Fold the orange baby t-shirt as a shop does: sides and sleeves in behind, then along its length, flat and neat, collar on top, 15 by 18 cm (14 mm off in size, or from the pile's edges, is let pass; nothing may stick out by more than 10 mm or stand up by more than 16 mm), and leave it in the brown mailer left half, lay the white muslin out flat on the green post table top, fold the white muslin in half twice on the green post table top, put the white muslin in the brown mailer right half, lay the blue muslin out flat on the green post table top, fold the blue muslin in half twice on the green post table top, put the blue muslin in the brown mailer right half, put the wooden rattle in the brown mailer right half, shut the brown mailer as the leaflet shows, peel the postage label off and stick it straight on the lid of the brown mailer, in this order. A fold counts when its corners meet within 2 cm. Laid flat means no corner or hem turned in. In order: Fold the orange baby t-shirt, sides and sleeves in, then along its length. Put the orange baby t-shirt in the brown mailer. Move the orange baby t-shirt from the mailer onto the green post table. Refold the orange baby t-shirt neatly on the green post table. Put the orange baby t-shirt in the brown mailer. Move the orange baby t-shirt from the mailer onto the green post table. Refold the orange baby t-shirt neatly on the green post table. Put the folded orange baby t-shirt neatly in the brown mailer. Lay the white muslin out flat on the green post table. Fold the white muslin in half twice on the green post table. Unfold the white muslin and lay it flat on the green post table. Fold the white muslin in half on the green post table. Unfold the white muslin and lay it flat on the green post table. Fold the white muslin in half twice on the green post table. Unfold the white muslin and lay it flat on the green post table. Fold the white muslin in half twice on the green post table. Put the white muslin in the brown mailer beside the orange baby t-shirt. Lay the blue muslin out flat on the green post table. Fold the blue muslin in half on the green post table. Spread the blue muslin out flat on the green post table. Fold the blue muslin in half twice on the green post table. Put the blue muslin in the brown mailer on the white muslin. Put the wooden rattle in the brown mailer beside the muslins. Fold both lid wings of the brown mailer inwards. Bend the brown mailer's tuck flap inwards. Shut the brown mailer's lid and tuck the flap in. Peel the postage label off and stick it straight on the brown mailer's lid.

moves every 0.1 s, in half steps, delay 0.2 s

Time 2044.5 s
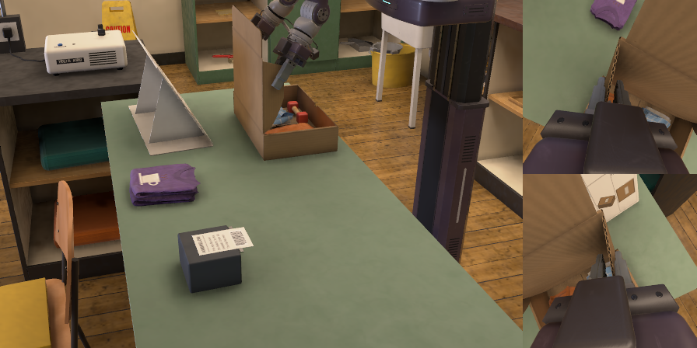C528 R488653746439579503506500600020e540540751 L509652668448579467445500584020e550539688

R505496507500500502508 L509498496498500500508
R506496509 L511498496
R508498509500500500505 L511498496500500500505
R507498507 L507498497
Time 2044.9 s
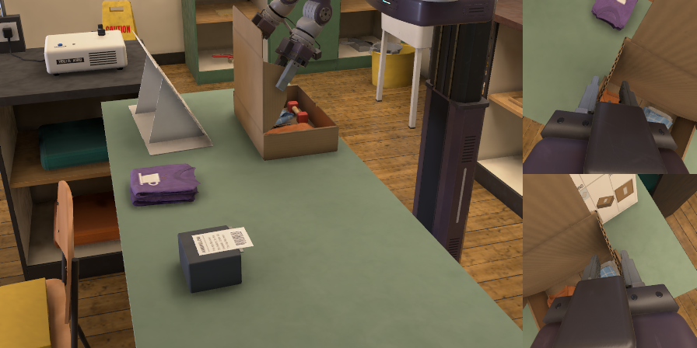C528 R489652748438579503505500600039e540539752 L511652667448579466446500584039e550539687

L506498497
R502498502
hold
L502498502
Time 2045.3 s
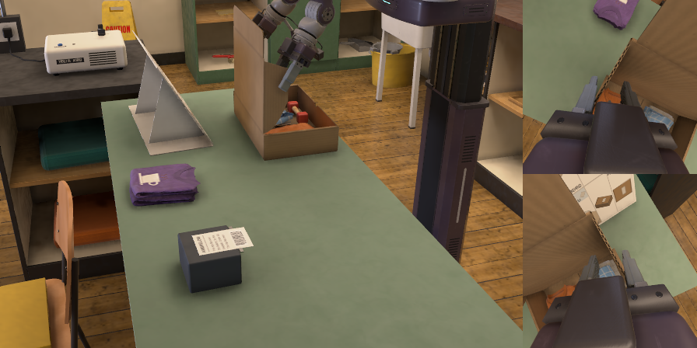C528 R489652749439579503505500600044e540539753 L512652666449579466446500584044e551539686

hold
R502498502500498500494 L502498502500500500494
R504498501500492500500 L502498502500508500500
R504498501500486500494 L504498501500514500500
R505498503500484500500 L506498501500516500494
R505500503500482500494 L506500501500518500500
